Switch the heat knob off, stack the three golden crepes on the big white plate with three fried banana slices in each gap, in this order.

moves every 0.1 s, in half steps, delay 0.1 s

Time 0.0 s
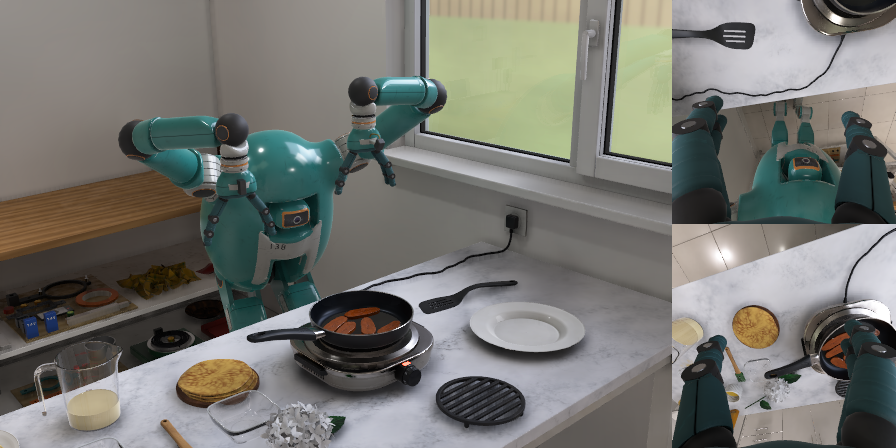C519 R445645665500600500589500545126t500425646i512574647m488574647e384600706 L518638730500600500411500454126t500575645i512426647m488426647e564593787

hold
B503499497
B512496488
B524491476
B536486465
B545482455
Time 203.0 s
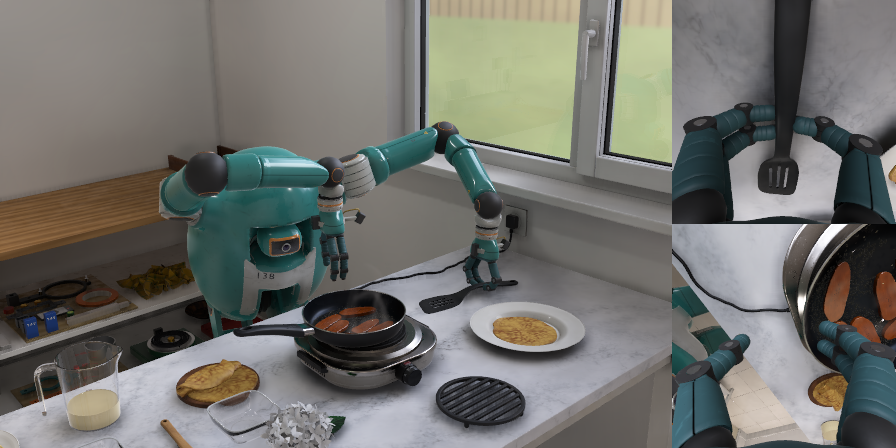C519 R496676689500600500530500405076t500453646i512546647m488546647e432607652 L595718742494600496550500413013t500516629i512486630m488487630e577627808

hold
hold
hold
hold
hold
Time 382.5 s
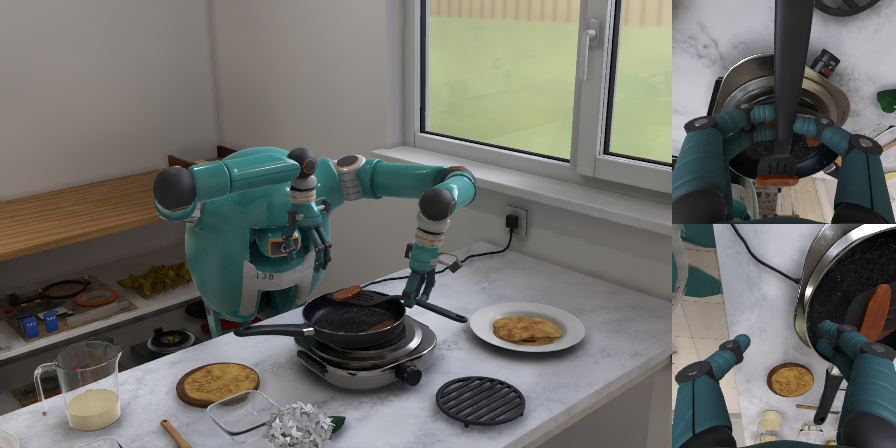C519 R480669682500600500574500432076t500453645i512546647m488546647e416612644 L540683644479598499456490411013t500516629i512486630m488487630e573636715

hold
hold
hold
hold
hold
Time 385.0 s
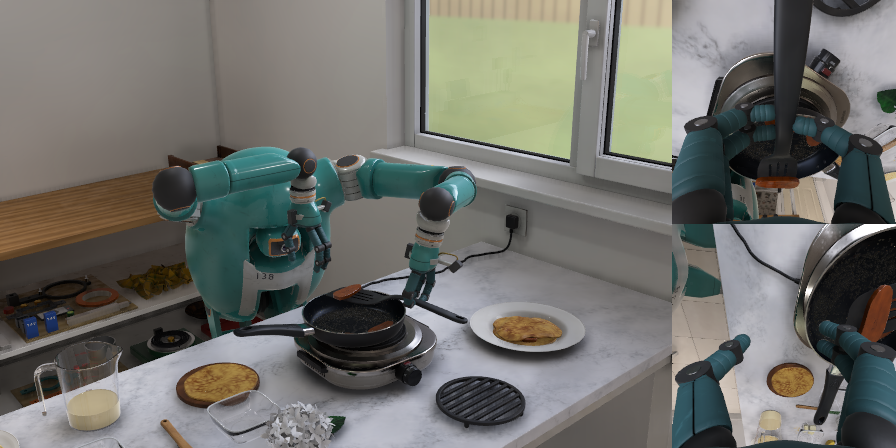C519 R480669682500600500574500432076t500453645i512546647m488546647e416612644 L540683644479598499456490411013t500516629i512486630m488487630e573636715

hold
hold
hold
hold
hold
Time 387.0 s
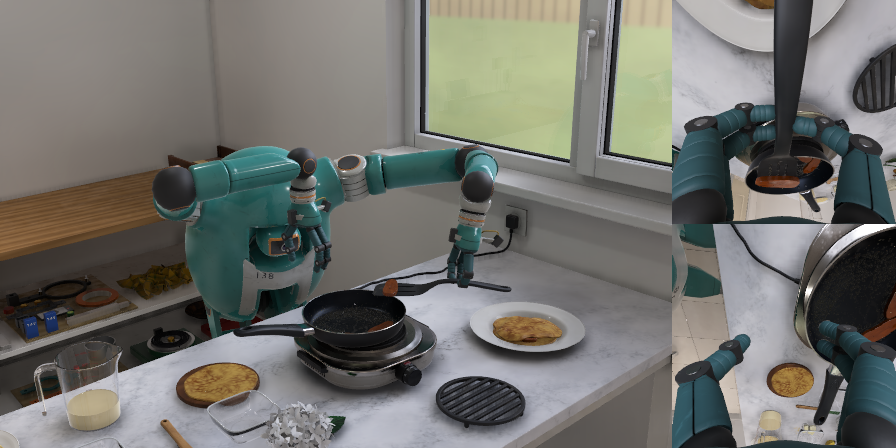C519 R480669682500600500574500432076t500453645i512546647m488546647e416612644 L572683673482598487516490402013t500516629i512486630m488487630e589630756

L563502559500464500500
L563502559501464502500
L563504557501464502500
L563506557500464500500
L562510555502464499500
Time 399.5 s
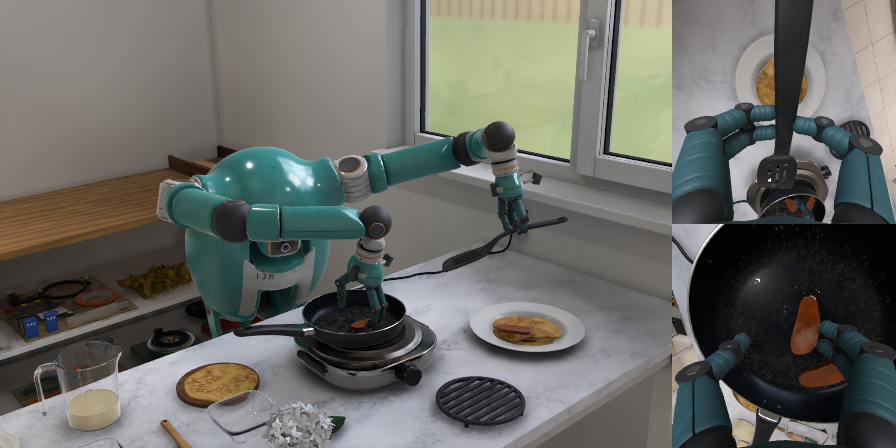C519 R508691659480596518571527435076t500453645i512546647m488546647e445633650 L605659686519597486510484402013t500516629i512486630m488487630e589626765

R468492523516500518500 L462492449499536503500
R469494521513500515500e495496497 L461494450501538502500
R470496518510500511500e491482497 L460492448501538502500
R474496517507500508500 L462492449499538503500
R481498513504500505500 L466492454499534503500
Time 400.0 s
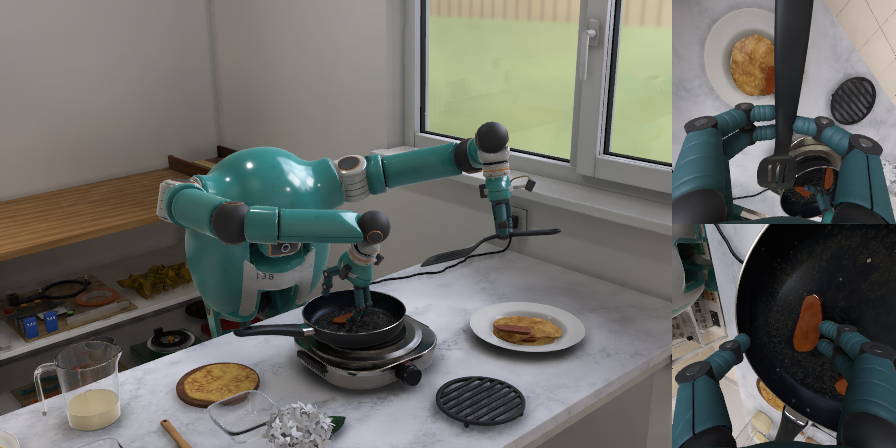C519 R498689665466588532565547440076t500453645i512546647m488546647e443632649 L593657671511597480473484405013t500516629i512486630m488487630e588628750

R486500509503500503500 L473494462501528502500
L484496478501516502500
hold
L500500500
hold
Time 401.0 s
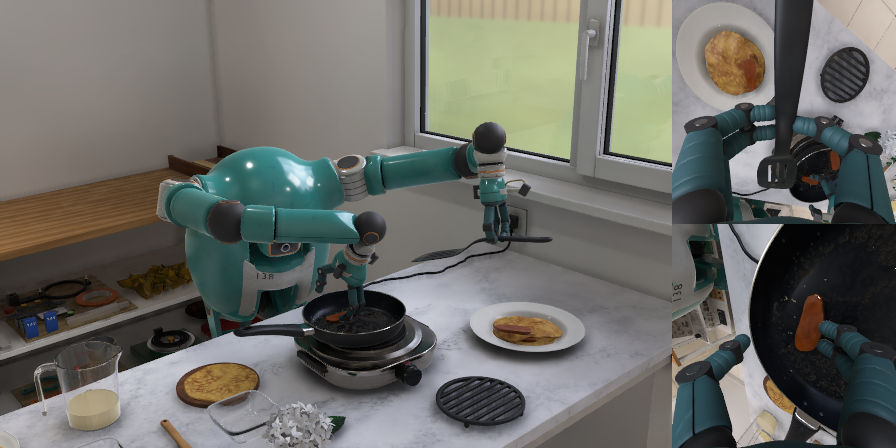C519 R496689667464587533564549441076t500453645i512546647m488546647e442633648 L588656664506598479458483411013t500516629i512486630m488487630e587629745

hold
hold
hold
hold
hold
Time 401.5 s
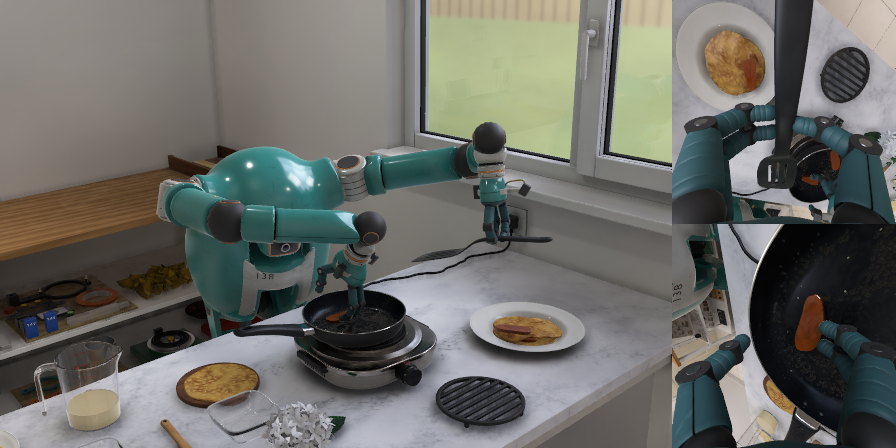C519 R496689667464587533564549441076t500453645i512546647m488546647e442633648 L588656664506598479458483411013t500516629i512486630m488487630e587629745

hold
hold
hold
Lm500512494
hold
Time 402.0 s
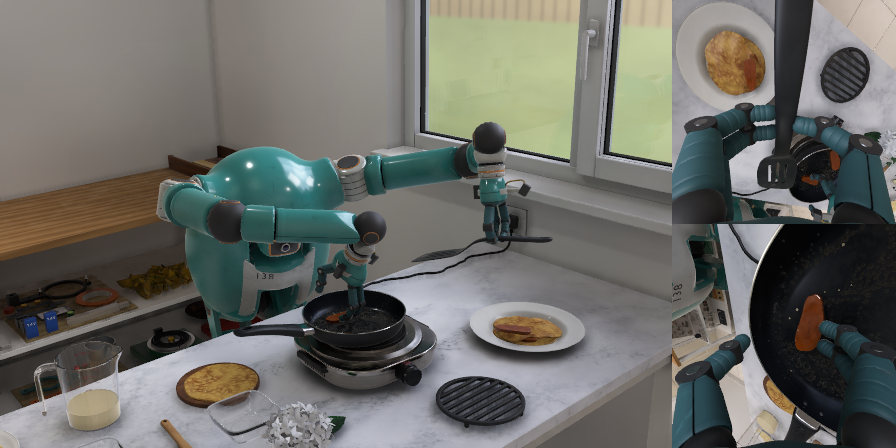C519 R496689667464587533564549441076t500453645i512546647m488546647e442633648 L588656664506598479458483411013t500516629i512486630m488487630e587629745

hold
hold
hold
hold
hold
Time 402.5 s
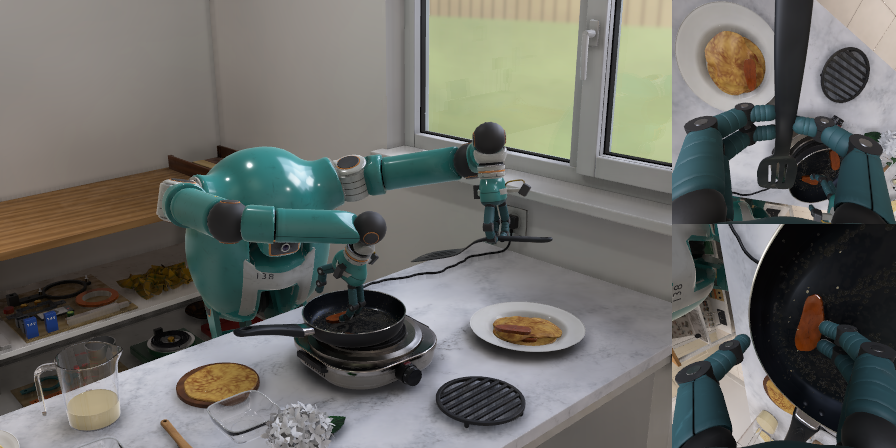C519 R496689667464587533564549441076t500453645i512546647m488546647e442633648 L588656664506598479458483411013t500516629i512486630m488487630e587629745

hold
hold
hold
hold
hold
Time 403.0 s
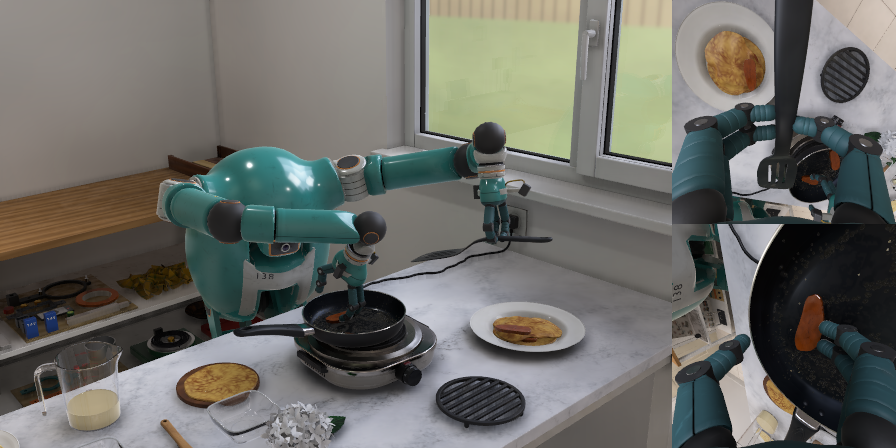C519 R496689667464587533564549441076t500453645i512546647m488546647e442633648 L588656664506598479458483411013t500516629i512486630m488487630e587629745

hold
hold
hold
hold
hold
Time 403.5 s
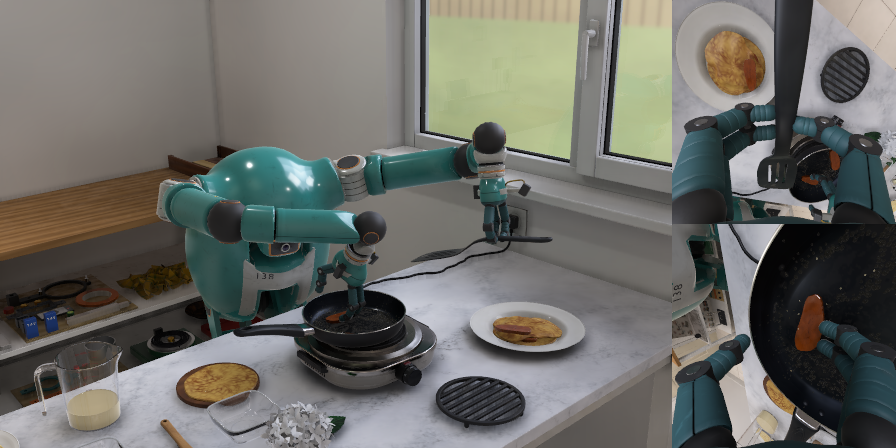C519 R496689667464587533564549441076t500453645i512546647m488546647e442633648 L588656664506598479458483411013t500516629i512486630m488487630e587629745

hold
hold
hold
hold
hold
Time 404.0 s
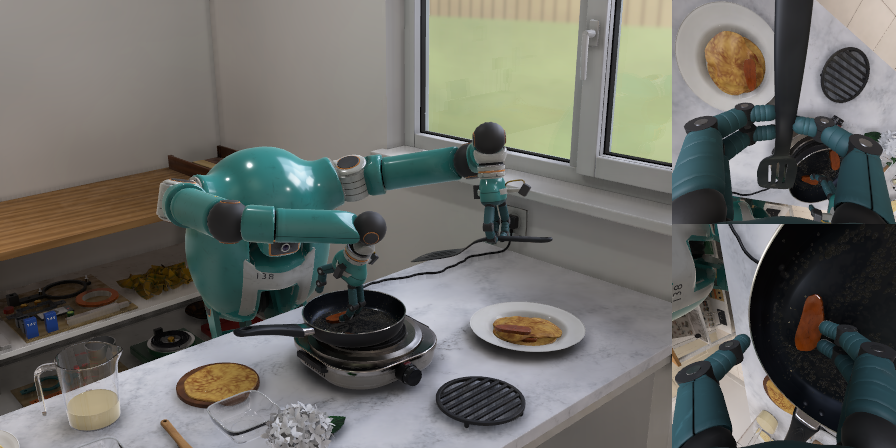C519 R496689667464587533564549441076t500453645i512546647m488546647e442633648 L588656664506598479458483411013t500516629i512486630m488487630e587629745

hold
hold
hold
hold
hold
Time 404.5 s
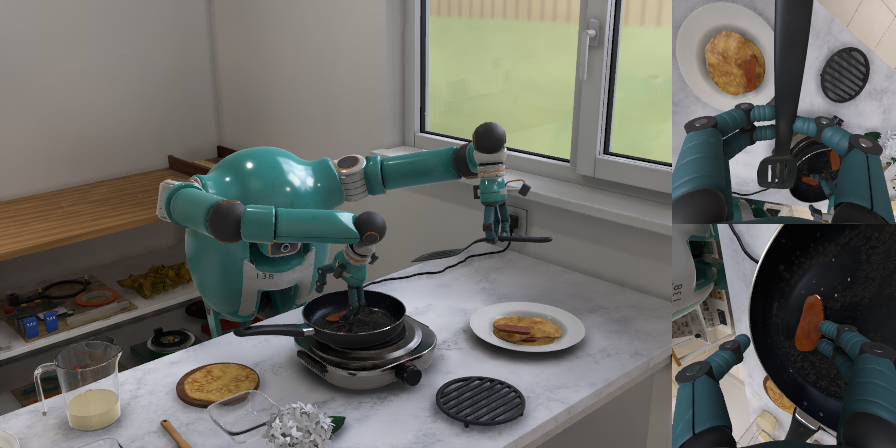C519 R496689667464587533564549441076t500453645i512546647m488546647e442633648 L588656664506598479458483411013t500516629i512486630m488487630e587629745

hold
hold
R502494499
R502488499
R499486503497502497500
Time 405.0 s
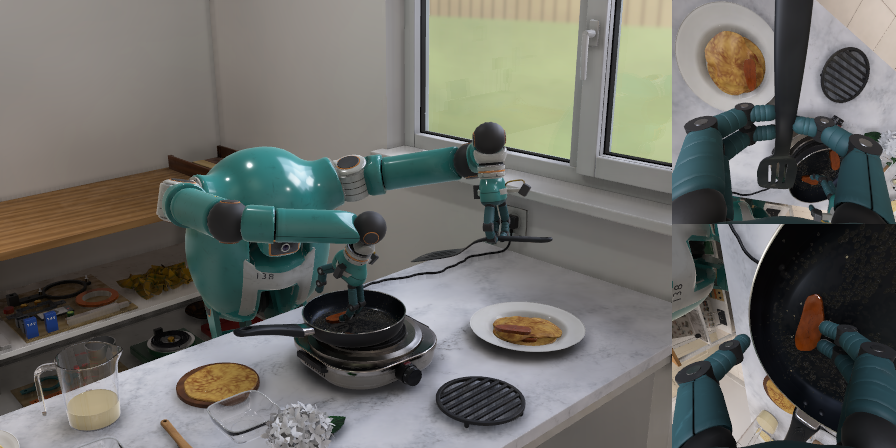C519 R496688667464587533564549441076t500453645i512546647m488546647e443633648 L588656664506598479458483411013t500516629i512486630m488487630e587629745

R490490509493502492500 L495498497
R478498524487500485500 L471496488499502496500
R467506534481500479500 L445494478496504495500
R462508538477500476500 L425492470496506495500
R463510535477500474500e444472484 L417494464494506494500
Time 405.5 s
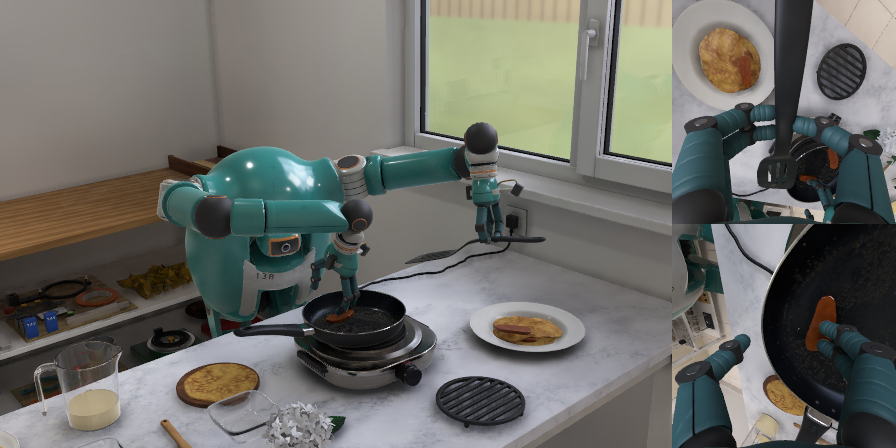C519 R492687671474593524568536436076t500453645i512546647m488546647e434628645 L582655662507597478456483412013t500516629i512486630m488487630e586629743

R468514531477500474500e453472490 L414502456494504494500
R471516528477500476500 L419508451494502494500
R476516523482500478500 L422516448494502494500
R483518514486500483500 L426522446494502494500
R495520504 L428530448494500494500
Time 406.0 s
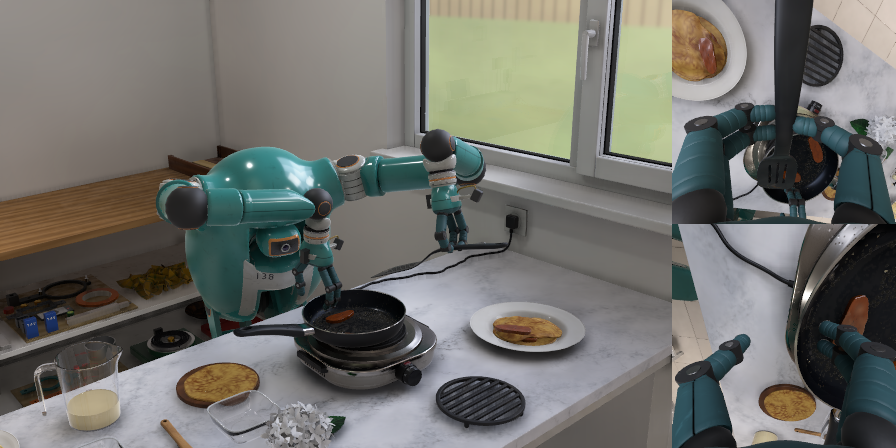C519 R485691679496600503573505432076t500453645i512546647m488546647e422622642 L560656650512595472452481415013t500516629i512486630m488487630e581630729

R503520497 L436538451494500494500
L455554466494500496500
R502504499 L475566483
L491566497
L498556501
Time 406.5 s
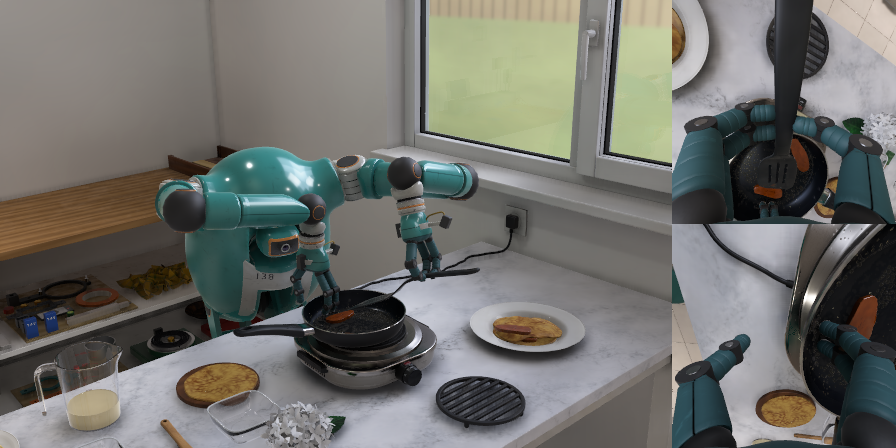C519 R485695679500600500573500432076t500453645i512546647m488546647e421624641 L546671639517593468451480415013t500516629i512486630m488487630e576637718

L499546503
L497536503
L487530511504500505500
L479526519509500510500
L477522520512500511500
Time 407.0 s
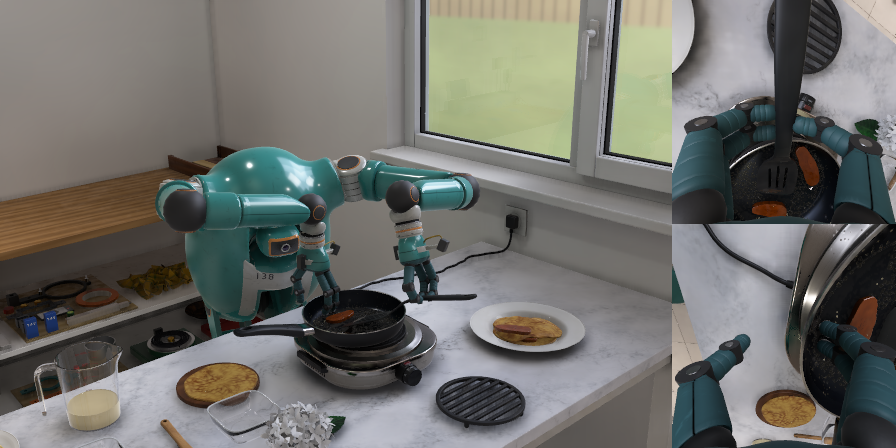C519 R485695679500600500573500432076t500453645i512546647m488546647e421624641 L544682641514594469451480415013t500516629i512486630m488487630e576642719

L479520519509500510500
L479518519509500508500
L480516517507500508500
R501498497 L482510514504500507500
R505496496 L485506513504500505500
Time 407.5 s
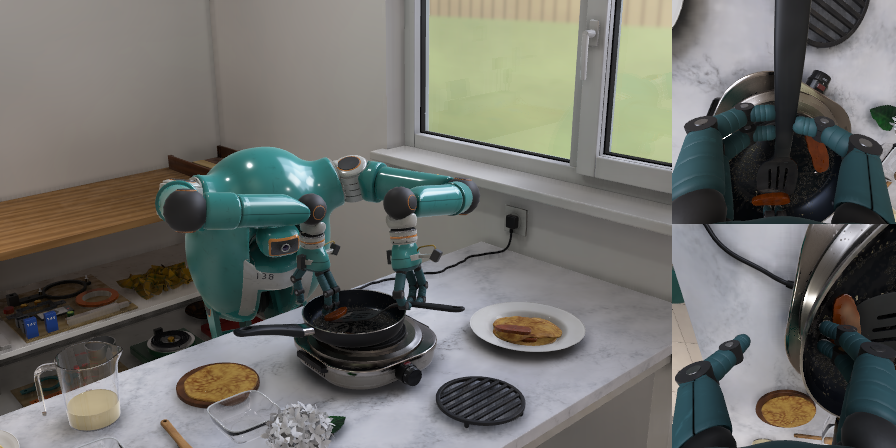C519 R485695679500600500573501432076t500453645i512546647m488546647e421624641 L538687646506597477453483413013t500516629i512486630m488487630e576645719

R511496490 L496504506509500510500
R518494484 L505504496516502516500
R518486484 L508506491516500518500
R515476487 L506504494516500516500
R508464493 L507500496516500516500
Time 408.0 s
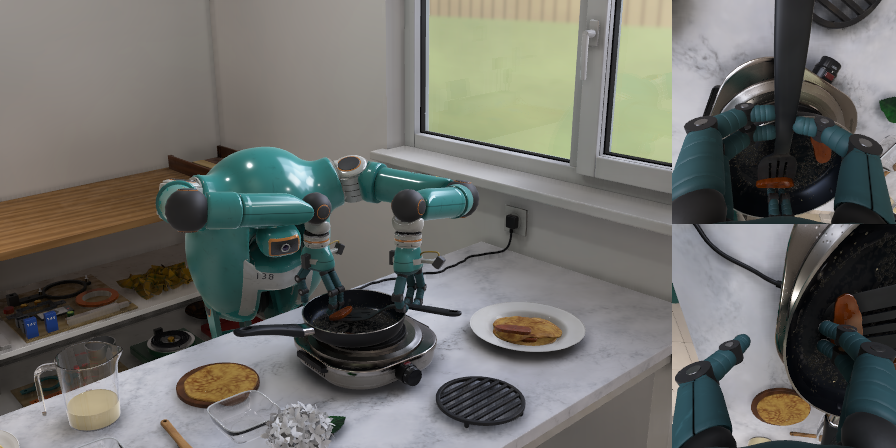C519 R488693676500600500573501432076t500453645i512546647m488546647e422623641 L537688647496599487454486412013t500516629i512486630m488487630e576646718

R500456500 L506496494516500516500
R492452509 L506494494513500515500
R483450514e485466507 L506490494508500512500
R477446520e482460508 L508486493504500507500e496486493
R473446526 L508484493e496484495
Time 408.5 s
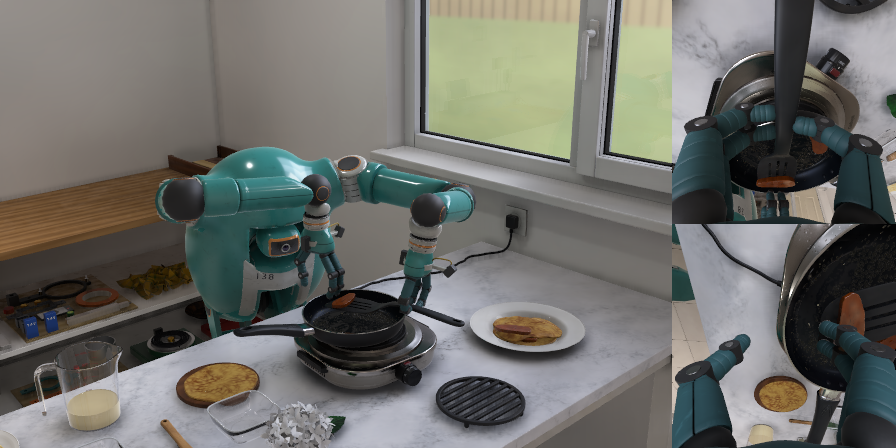C519 R487681676500600500573500432076t500453645i512546647m488546647e420617643 L539687645482598499456491411013t500516629i512486630m488487630e573646714

R473448526 L508482493503500501500
R474454523 L506488494
R485470513500500500500 L504490494
Lt500486492m500513493
R500500500
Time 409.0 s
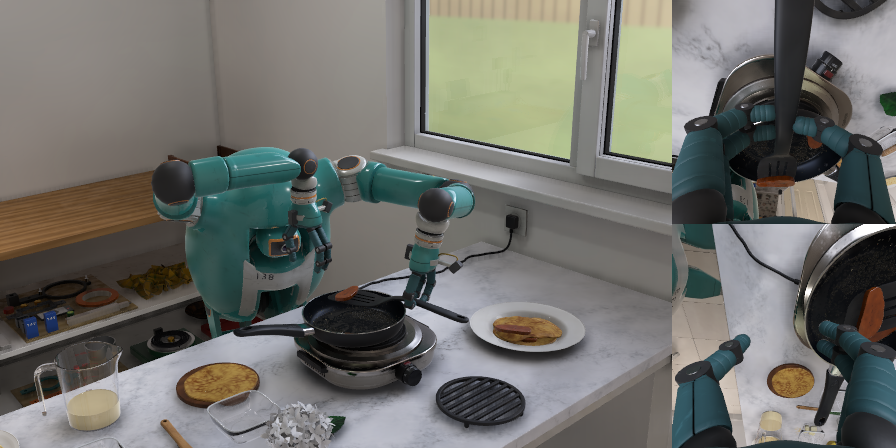C519 R481669682500600500573500432076t500453645i512546647m488546647e416609645 L540683644481598501456492411013t500516629i512486630m488487630e572643713

hold
hold
hold
hold
hold
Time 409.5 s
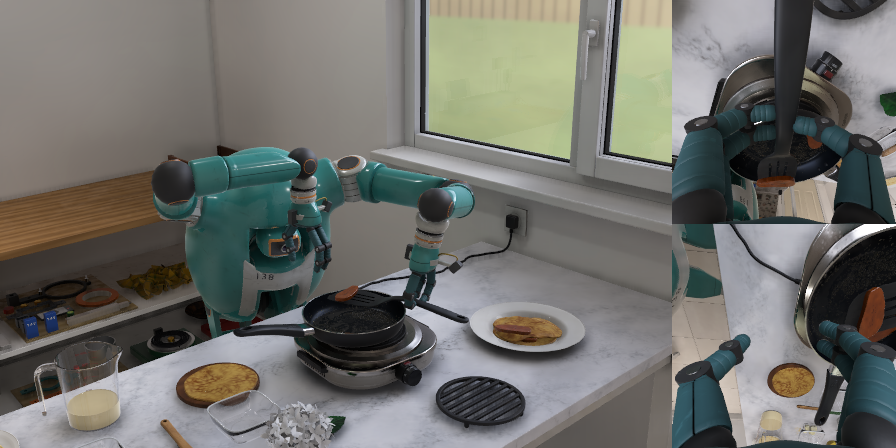C519 R481669682500600500573500432076t500453645i512546647m488546647e416609645 L540683644481598501456492411013t500517629i512486630m488487630e572643713

hold
hold
hold
hold
hold
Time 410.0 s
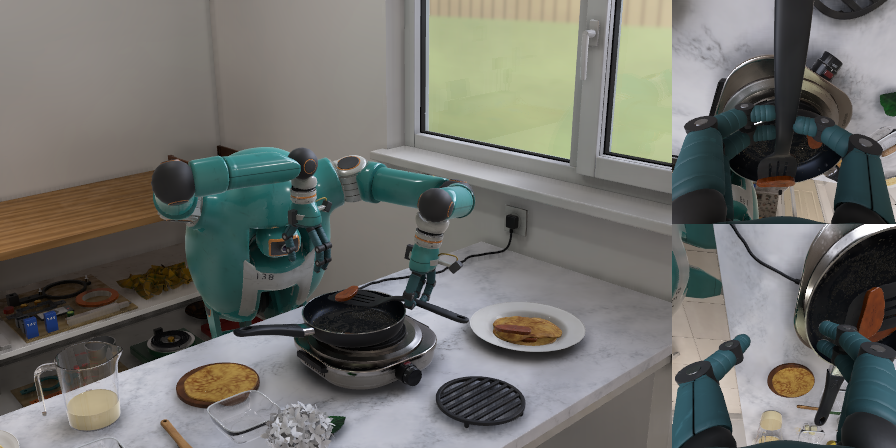C519 R481669682500600500573500432076t500453645i512546647m488546647e416609645 L540683644481598501456492411013t500517629i512486630m488487630e572644713

hold
hold
hold
hold
hold
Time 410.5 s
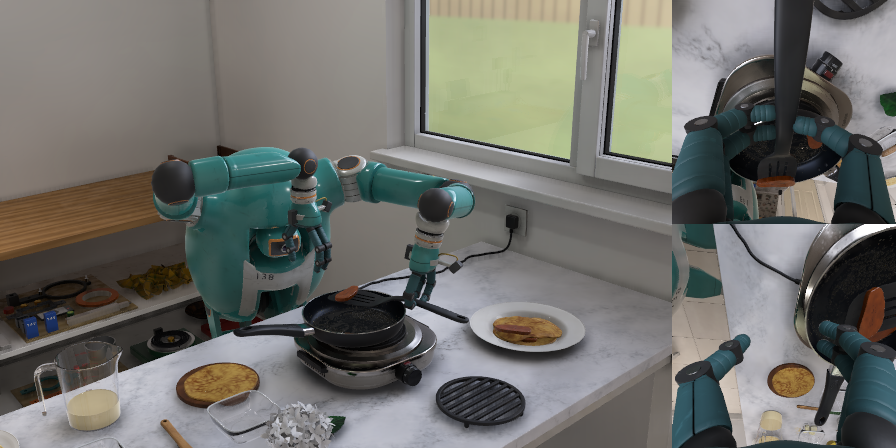C519 R481669682500600500573500432076t500453645i512546647m488546647e416609645 L540683644481598501456492411013t500517629i512486630m488487630e572644713

hold
hold
hold
hold
hold
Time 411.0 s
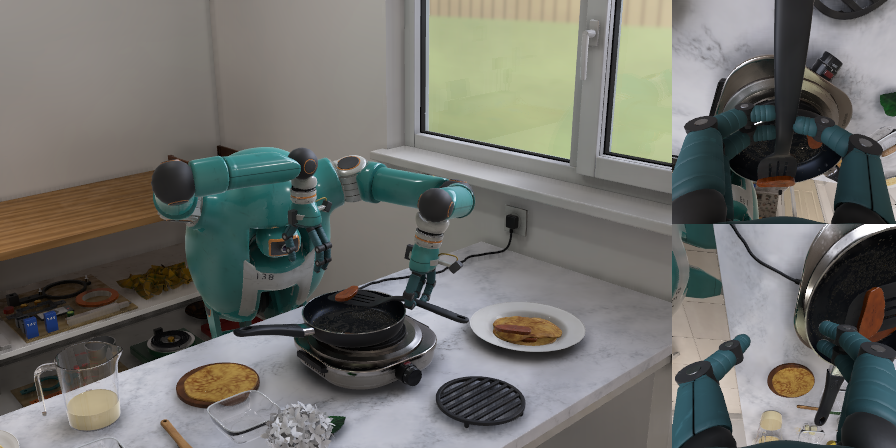C519 R481669682500600500573500432076t500453645i512546647m488546647e416609645 L540683644481598501456492411013t500517629i512486630m488487630e572644713

L516500516500492500500
L534500533500482500500
R501500502 L550500549501474502500
L558500557501468502500
L564500561501464502500
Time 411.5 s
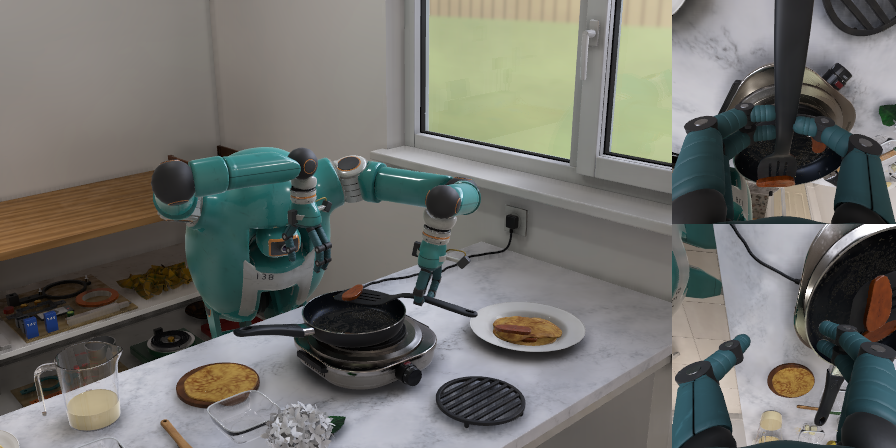C519 R481669682500600500573500432076t500453645i512546647m488546647e416609645 L548684651481598498470492405013t500517629i512486630m488487630e580644725

L565500563501464502500
L565500565500464500500t500485491i500512495
L566500567500464500500
L568500566501464502500
L567500564501464502500
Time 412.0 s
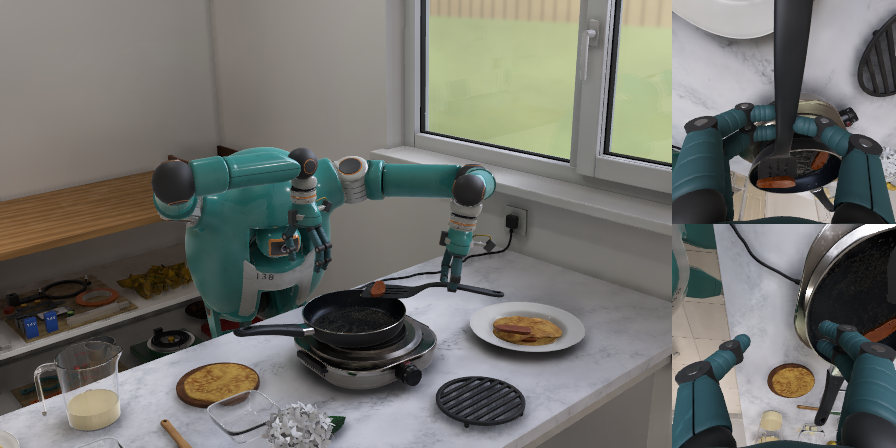C519 R481669682500600500573500432076t500453645i512546647m488546647e416609645 L566684669482598491504492400013t500516629i512486630m488487630e589640749

L567500564503464501500
L565500565503464501500
L565502565500464500500
L565502565500464500500
L565504563501464502500
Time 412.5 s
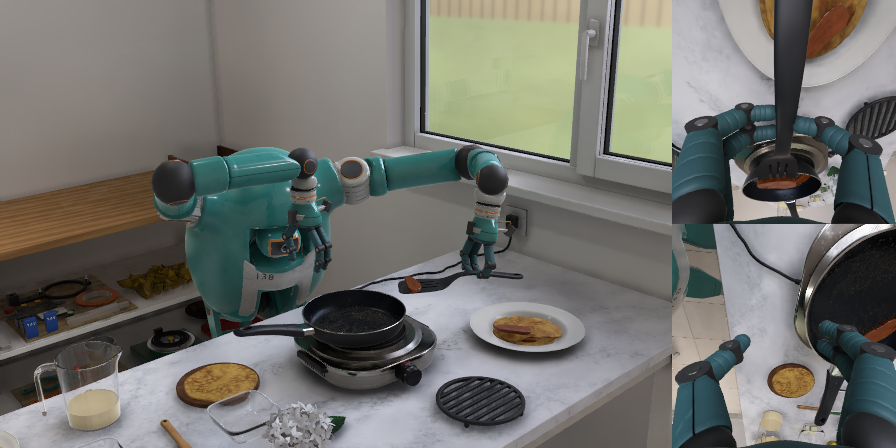C519 R481669682500600500573500432076t500453645i512546647m488546647e416609645 L584684686485598486537492407013t500516629i512486630m488487630e589631771

R503500497500502500500 L566506561501464502500
R513506483500512500500 L564510561500464500500
R526510470503522501500 L562514560500464500500
R536514461503530501500 L561518558500464500500
R540516455503534501500e517506501 L562522554502464499500
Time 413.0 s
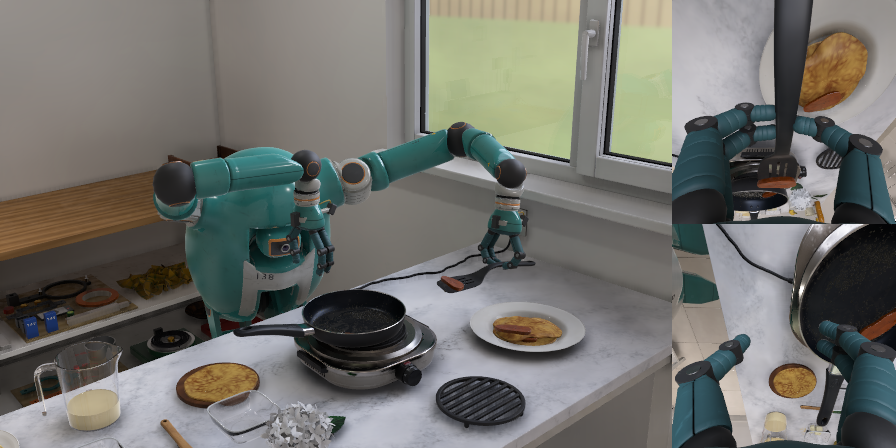C519 R484670678500600501565501424076t500453645i512546647m488546647e418611644 L602687703490598482566493425013t500516629i512486630m488487630e584620785

R541516453503534501500 L559528552502464499500
R541514453503534501500 L556536549500464500500
R541516453503536501500 L554542550499462498500
R541514453503536501500 L553544546501464497500
R541516453503534501500 L549542541502466499500
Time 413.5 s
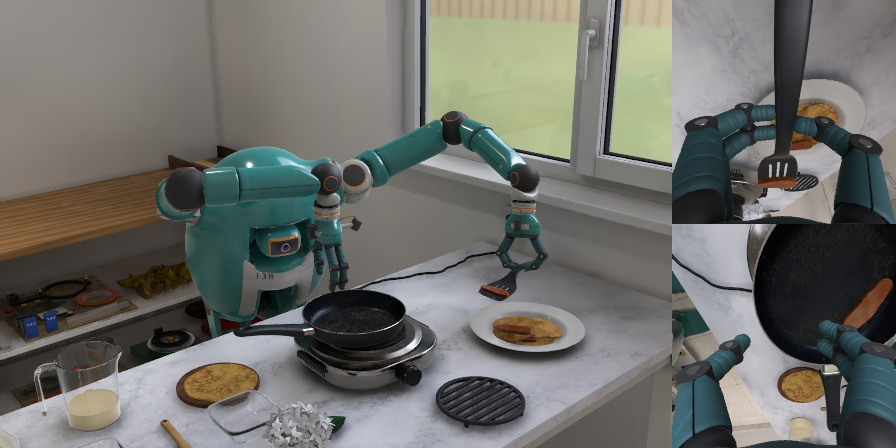C519 R496674665499600505537505407076t500453645i512546647m488546647e425615645 L617696717498598480587492452013t500516629i512486630m488487630e581616789

R541516453502534499500 L543538536503470497500
R541516453502534499500 L529530524511480490500
R540514453503534501500 L512518511520490485500
R537514459503532501500 L501506497526496483500
R533512464500528500500 L498494492528498483500
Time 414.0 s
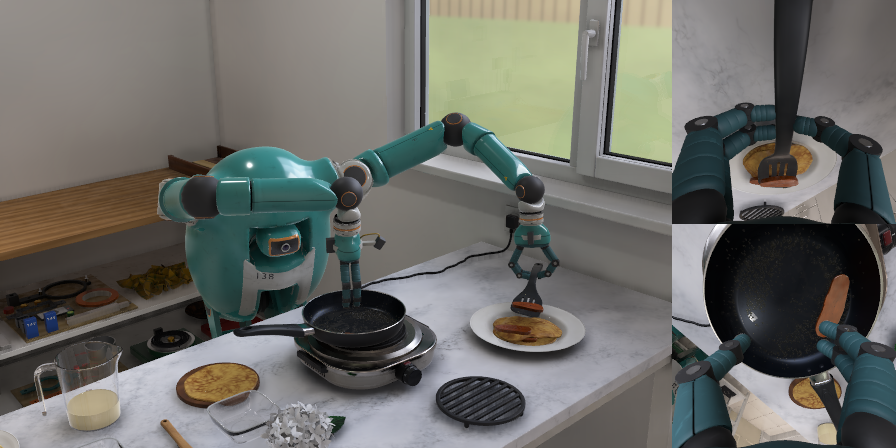C519 R506678654499600508508508401076t500453645i512546647m488546647e431619646 L625704724507599489594490469013t500516629i512486630m488487630e583618788

R518508479500516500500 L494482489526500483500
L493472492522500484500
R500500500 L496468495520500485500
L500470500518500486500
L504476507515500489500
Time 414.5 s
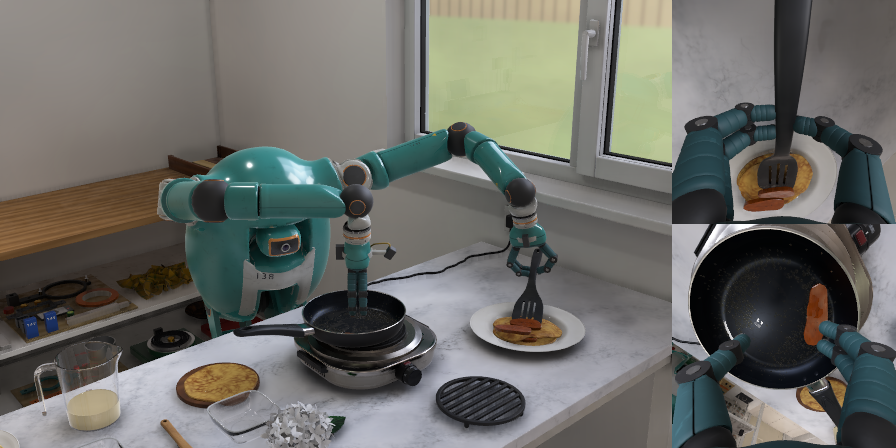C519 R510680649500600509495509401076t500453645i512546647m488546647e435621647 L625699722522597511593483466013t500516629i512486630m488487630e586624783

L510480518512500492500
L514480523511500494500
L517474526509500495500
L516458522502500499500
L512442517495500504500
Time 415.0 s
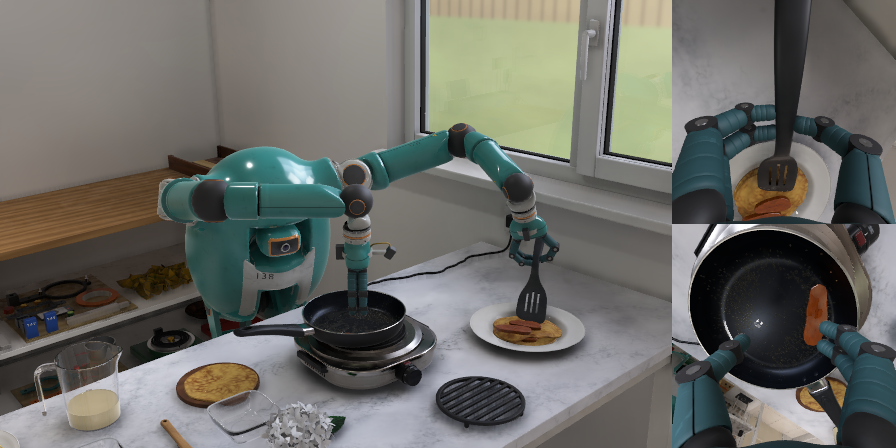C519 R510680649500600509495509400076t500453645i512546647m488546647e435621647 L628691728530593523591479464013t500516629i512486631m488487630e585622784

L508436512493500504500
L505444509493500504500
L504466505
L501488502
hold
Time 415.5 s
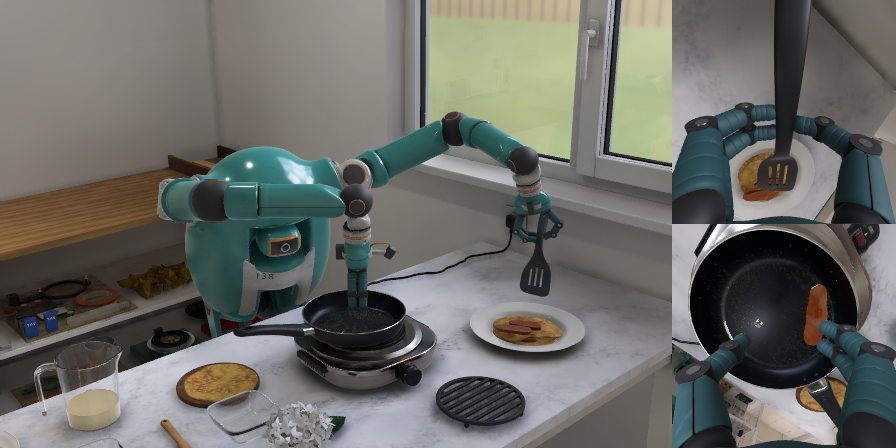C519 R510680649500600509496509400076t500453645i512546647m488546647e435621647 L630678730527595518592481465013t500516629i512486631m488487630e582616787

hold
hold
R501524497e500502500
R501546496e503516497
R501546497
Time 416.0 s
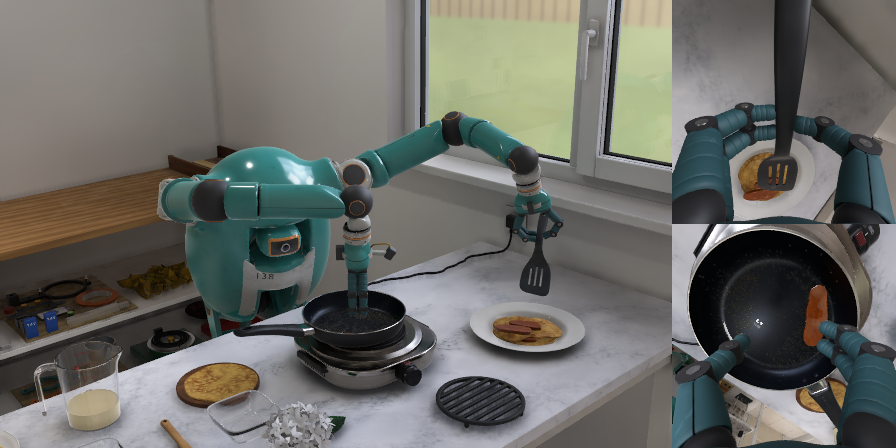C519 R510683649500600509496509400076t500453645i512546647m488546647e436622647 L630679730527595518592481465013t500516629i512486631m488487630e582617787

R499536498
R500530500
R500522500
R500512500
hold
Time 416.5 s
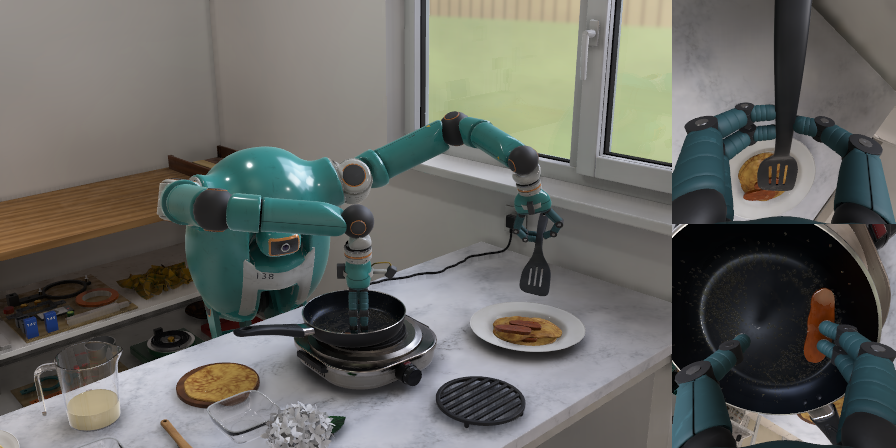C519 R510692649500600509495509400076t500453645i512546647m488546647e436626646 L630678730527595518592481465013t500516629i512486631m488487630e582616787

R500500500
hold
hold
hold
hold
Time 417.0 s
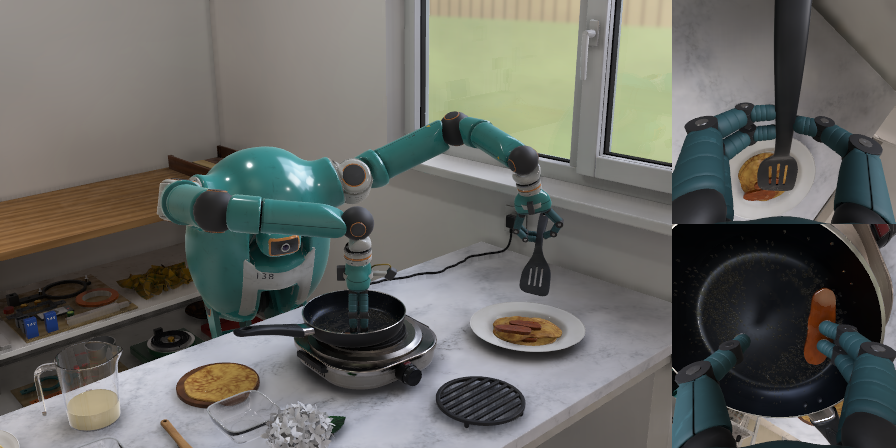C519 R510692649500600509496509400076t500453645i512546647m488546647e436626646 L630678730527595518592481465013t500516629i512486631m488487630e582616787

Li500513493m500512493
R500502500
hold
R499504504
R501504508
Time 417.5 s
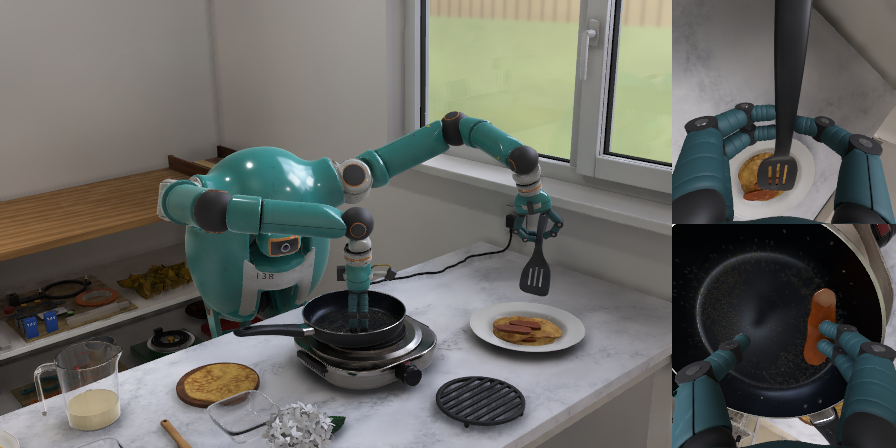C519 R510692649500600509495509400076t500453645i512546647m488546647e436626646 L630678730527595518592481465013t500516629i512486630m488487630e582616787

R500504513
R500504521
R502502525
R502502525
R501500523
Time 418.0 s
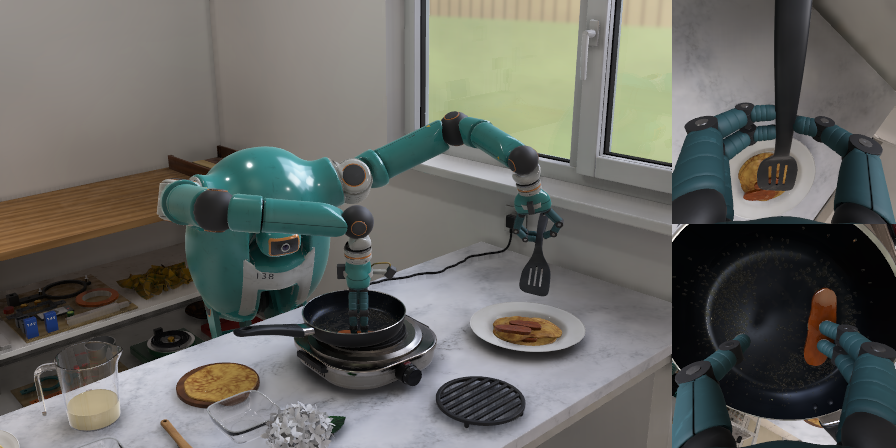C519 R511692653500600508496508400076t500453645i512546647m488546647e436625646 L630678730527595518592481465013t500516629i512486630m488487630e582616787

R499500517i500499500
hold
hold
hold
hold
